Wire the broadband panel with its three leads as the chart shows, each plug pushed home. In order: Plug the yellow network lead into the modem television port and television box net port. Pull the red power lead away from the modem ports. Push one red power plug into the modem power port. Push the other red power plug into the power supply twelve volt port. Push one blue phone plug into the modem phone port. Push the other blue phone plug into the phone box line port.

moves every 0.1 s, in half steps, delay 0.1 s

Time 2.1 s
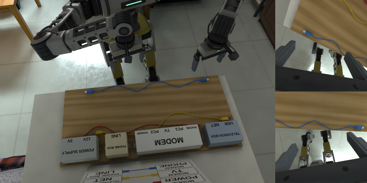C560 R485678381500600500407500464110e416645380 L567686387500600500407500463110e596636453

hold
B505500494
B516500479
L499502496 B527499464
B532499459
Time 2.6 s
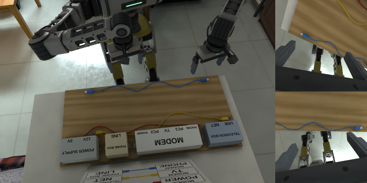C560 R483677378500600499405500467110e415645379 L565685380500600499406500467110e596636447

B526499468
B512500485
L502496506
hold
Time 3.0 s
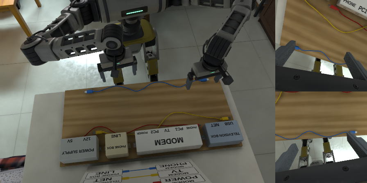C560 R477678369500600500403500475110e409645376 L559686364500600500403500474110e595636426

hold
hold
hold
hold
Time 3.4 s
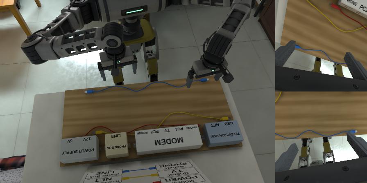C560 R478678370500600500403500475110e409645376 L559686365500600500403500474110e596636428

hold
hold
R495508493500504500460 L507506495500496500460
R489518483498510501460e488494507 L514514491497492499460
R482528470496524500460e478496510 L522524485497482499460
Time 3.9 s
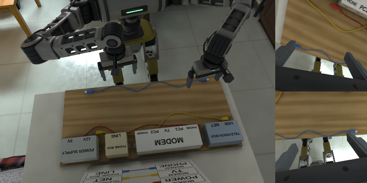C560 R477678369500600500403500476096e409645376 L560686365500600500404500473106e596636428

R479534463495536498460e474506510 L529530480495472498460
R476540460494544500466e475514507 L532532477495464498460
R475542458492550501500e482516505 L532534477492460497486
R477540457492552501500e484516504 L532534477492458497500
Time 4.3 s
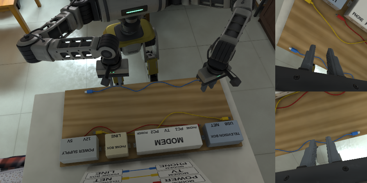C560 R473685362500600496400500500022e404646378 L566692361502600497411500455026e597639427

R475540458492552501500e489510504 L533534479494458496500
R475540458493552503500e492514501 L532532477493458494500
R473540459493552503500e496514500 L532532477493458494500
R474542461493552505500 L533532479495458493500
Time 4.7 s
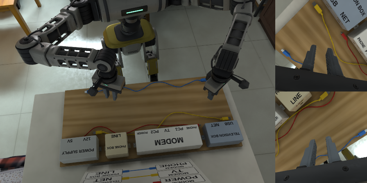C560 R468693353497600492406500534022e402649378 L572699357506600494427500432023e597641426

R474542461493554505500 L533536481495458493500
R476542460493552505500 L531534480495460493500
R475542463494552507500 L531534482497460493500
R475542463494552507500 L531534480497458493500
